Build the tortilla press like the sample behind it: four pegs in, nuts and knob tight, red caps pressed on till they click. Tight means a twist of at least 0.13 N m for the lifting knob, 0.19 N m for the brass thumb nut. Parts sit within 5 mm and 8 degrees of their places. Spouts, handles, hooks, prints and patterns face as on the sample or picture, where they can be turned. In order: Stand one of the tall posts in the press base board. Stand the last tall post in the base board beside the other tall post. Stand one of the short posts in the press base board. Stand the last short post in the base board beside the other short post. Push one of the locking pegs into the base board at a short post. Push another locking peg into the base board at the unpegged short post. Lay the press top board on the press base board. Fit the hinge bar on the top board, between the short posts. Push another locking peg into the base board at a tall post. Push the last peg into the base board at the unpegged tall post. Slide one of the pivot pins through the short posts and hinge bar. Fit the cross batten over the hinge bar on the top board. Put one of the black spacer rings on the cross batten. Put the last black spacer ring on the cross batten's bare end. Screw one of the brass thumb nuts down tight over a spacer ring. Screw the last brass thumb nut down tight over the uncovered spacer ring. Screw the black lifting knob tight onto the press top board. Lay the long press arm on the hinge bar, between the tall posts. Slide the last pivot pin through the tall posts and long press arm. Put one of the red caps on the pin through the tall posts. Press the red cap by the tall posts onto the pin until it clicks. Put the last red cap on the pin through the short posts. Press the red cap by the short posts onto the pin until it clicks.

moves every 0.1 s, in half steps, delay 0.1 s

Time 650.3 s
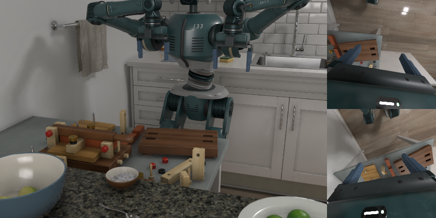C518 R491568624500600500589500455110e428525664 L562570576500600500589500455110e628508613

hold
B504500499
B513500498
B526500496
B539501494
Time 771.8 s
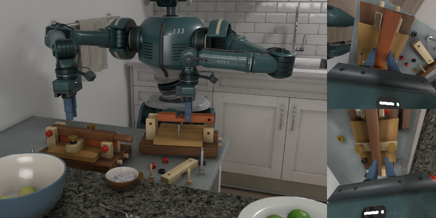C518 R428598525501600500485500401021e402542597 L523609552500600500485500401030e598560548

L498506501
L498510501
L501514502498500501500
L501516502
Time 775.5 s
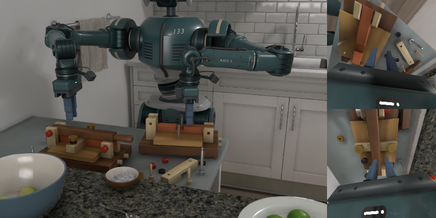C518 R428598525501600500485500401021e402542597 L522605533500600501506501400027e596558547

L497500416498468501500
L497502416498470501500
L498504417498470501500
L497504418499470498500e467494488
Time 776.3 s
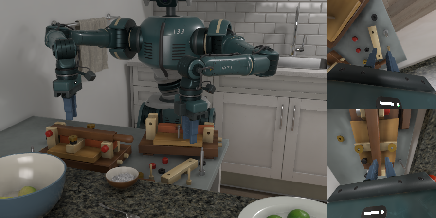C518 R428598525501600500485500401021e402542597 L520607498500600500549500413027e582557542

L498538446499488498500
L498534468497496500500
L499526486
L499514496
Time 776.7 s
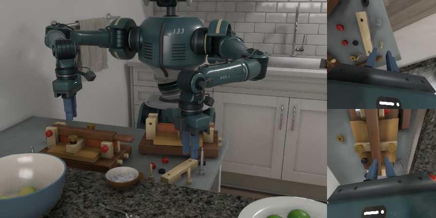C518 R428598525501600500485500401021e402542597 L520614488499600500555500417027e574559540

L499506498
L500502500
hold
hold
hold
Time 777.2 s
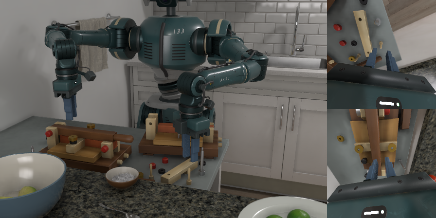C518 R428598525501600500485500401021e402542597 L520616487499600500555500417027e574560540

L498510501
L498522501
L498534501
L498540501
L498534501
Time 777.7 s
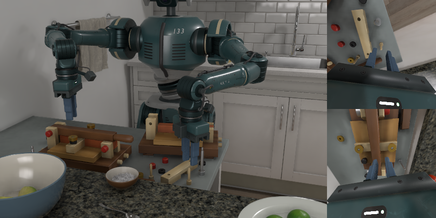C518 R428598525501600500485500401021e402542597 L520620488499600500555500417027e573562540

L498524501
L500516500
L500510500
L500506500
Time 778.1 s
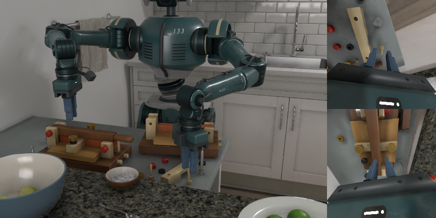C518 R428598525501600500485500401021e402542597 L519625488499600500555500417027e573565541

L500504500
hold
hold
L500500500500500500473
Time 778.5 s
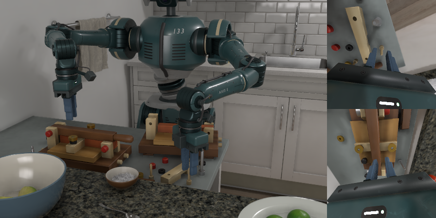C518 R428598525501600500485500401021e402542597 L519626488499600500555500417027e572565541

hold
hold
hold
hold
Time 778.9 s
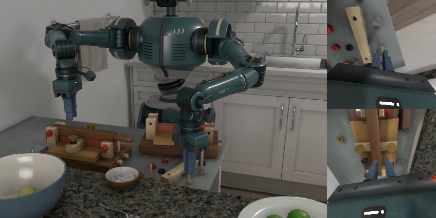C518 R428598525501600500485500401021e402542597 L519626488499600500555500417007e572565541

hold
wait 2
R519496498498502494509 L500480500
R540490496494504487500 L500458500
R560484496493504478500 L501440507503498508500
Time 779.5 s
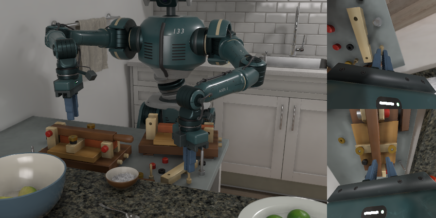C518 R430597525504600499484499401029e402542597 L519624488499600500555500417006e573565541

R573480493492504473500 L500434516506498518500e535474503
R582478491491506469500 L499440521510496525500
R589476491491506466500 L499448521511496530500
R589476491491506466500 L499454524512496531500
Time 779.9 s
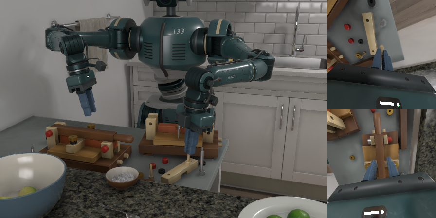C518 R446593523523597492480496402030e401544596 L519611491486599504556512418006e579560541

R589476491491506466500 L499454524512496531500
R588474492491506466500 L498454527514494530500
R588472492491506466500 L498454527514494530500
R588472492491506466500 L500456528512496531500
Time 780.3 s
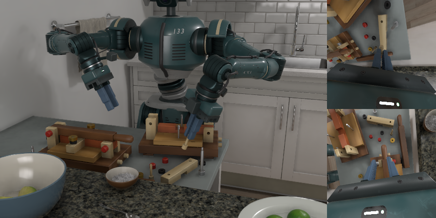C518 R467587521548586484474496403030e403549595 L519600497462591513554533423006e590561545

R587474490493506465500 L501456527512496531500
R588474492493504465500 L501454527514496530500
R589474491493504465500 L501454530514496530500
R591476489493504465500 L502454529514496530500
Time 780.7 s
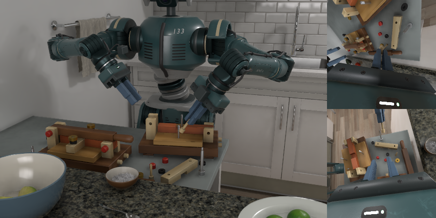C518 R483582520565573478471497404030e404553593 L519591502444581518548549427006e596562548

R593480488494504469500 L504454530514496530500e536500520
R585490489495504478500e534514478 L504454530511498524500e533496520
R575498489497502487500 L505456529508498517500
R551504490 L505466522505500509500
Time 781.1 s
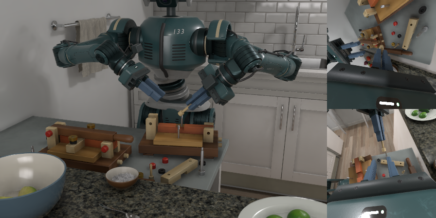C518 R502579517577558474468500405030e410558589 L520581509430567523538563433006e604563552

R531510494 L504476515
R513506494 L501488507
L500494503
R500502500
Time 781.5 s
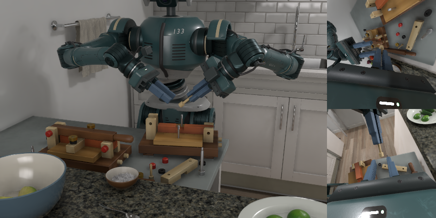C518 R508580516578557473468500405030e415558586 L521577511428565524537565434006e606562554

hold
R500500500
hold
hold
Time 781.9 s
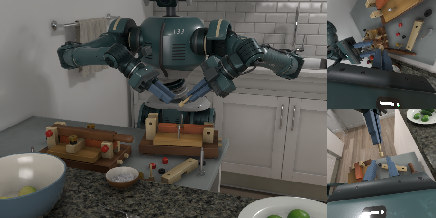C518 R508580516578557473468500405030e415559586 L521577512428565524537565434006e606562554

hold
R506504498499500498500
R512508496
R518512494
R521514494
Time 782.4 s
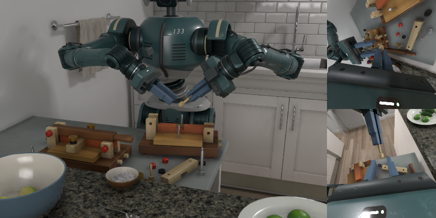C518 R510581515578556473468499405030e416559586 L521577511428565524537565434006e606562554

R521516494
R519516492
R515512493
R512508496
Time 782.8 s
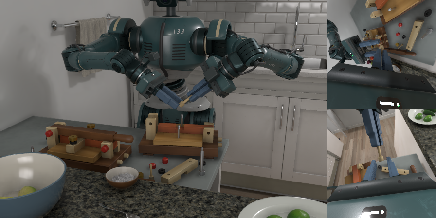C518 R514584514578556473468499405030e421561584 L521577511428565524537565434006e606562554

R506504498
hold
hold
R500500500500500500470
hold
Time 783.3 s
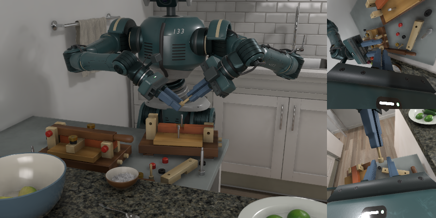C518 R515585513578556473468499405030e421561584 L521577511428565524537565434006e606562554

hold
hold
hold
hold
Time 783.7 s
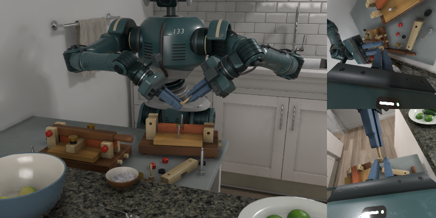C518 R515585513578556473468499405014e421561584 L521577511428565524537565434006e606562554

hold
hold
L501500502500500500522
hold
L500500500
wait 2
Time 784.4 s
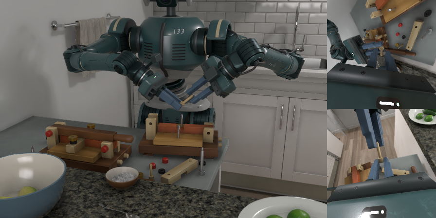C518 R515585513578556473468499405014e421561584 L521577512428565524537565434027e606562554

hold
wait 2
R482506509 L516486495
R461512518 L535474493
R443518535501500504500 L554484511494504499500
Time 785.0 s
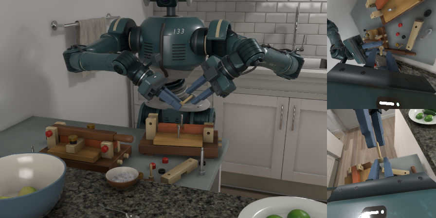C518 R514585514578556473468499405014e420561584 L522576511428565524537565434028e607562554

R436522551502498509500 L563510534489508496500
R433526563502496516500 L558532548481514495500
R435528569505494522500 L544542552475518494500
R439526571507494525500 L534550552473520491500
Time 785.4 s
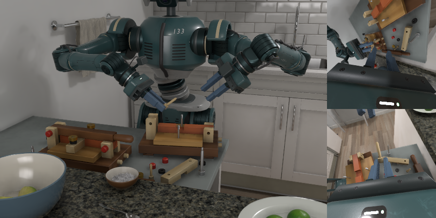C518 R501590524575561474469498405014e407562592 L534577516430568522534559427028e616561561

R441526574508492527500 L530552550474520490500
R443526576507492528500 L528552549474522490500
R444526575507494528500e461472538 L527550550474524490500
R445526576507494525500e466470537 L527550550474524490500
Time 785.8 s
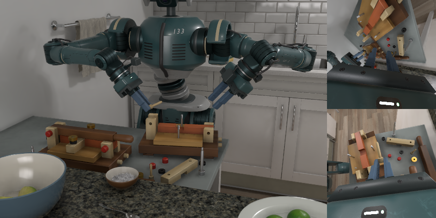C518 R488595539563575480474497404014e397557600 L540588527438577518526541412028e624559571

R445528576507492525500 L527552550477522490500
R444532575508492527500 L527554550477524490500
R446536571508492527500 L526552549477524490500
R453550563508492527500 L526554549477524487500
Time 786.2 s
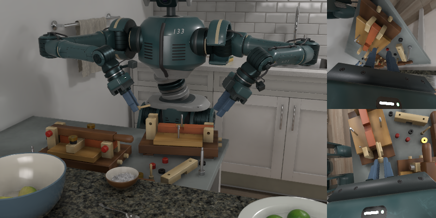C518 R477601555548586487479497402014e390552608 L546599538447584513512522403028e631555581

R463564553508492527500 L526554546479526486500
R476582531509494524500 L525560544480526488500
R489592511508494519500 L523564543481524489500
R496586501504496515500 L521566537488518491500
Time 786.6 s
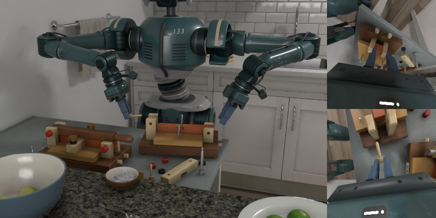C518 R468614566532595494484499401014e389553611 L551611547456590508495506400028e634551588

R498570501e515522483 L516562530493510495500
R500548500500500503500 L509546518496504498500
R500530500 L505530509
R500516500 L501516502
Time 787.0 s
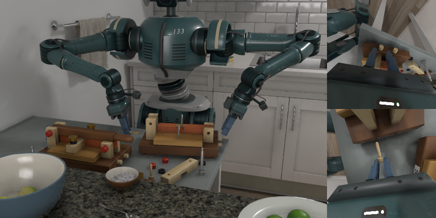C518 R468630566526597496486500401014e392558607 L555623554461592505486500401028e635549591

hold
L500502500
hold
L500500500
hold
R500500500 L500500500
R502500499 L498510501
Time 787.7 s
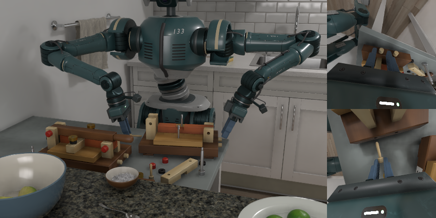C518 R468632566526597496486500401014e392559607 L555625554461592505486499401028e635550591

R504500499 L497518500
R504500499 L497522500
R506500498 L496520501
R507500499 L493518501502500499500
